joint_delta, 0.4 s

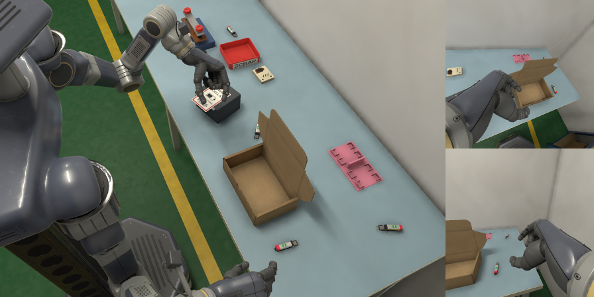R joints 85 19 -8 122 73 -95 2, 351 -416 257, 61 41 -68, 78 -48 41, 27, tips 15 17 125, 15 75 126, 6 43 74, -10 40 67, -22 39 59. L joints 27 49 -36 113 59 -97 65, 449 31 277, -19 -71 -67, -97 6 21, 27, tips 15 -17 125, 15 -75 126, 6 -44 75, -10 -40 66, -21 -39 60. Torso joints 586. Base. Camera 186 -608 1032, 23 52 -82, 91 -42 -1

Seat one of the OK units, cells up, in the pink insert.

R474487476454526512294487t500512499i500489498m500501500r500500499l501500500 L500500500500500500500486t500488499i500511498m500500499r500499500l500500499 B500500500
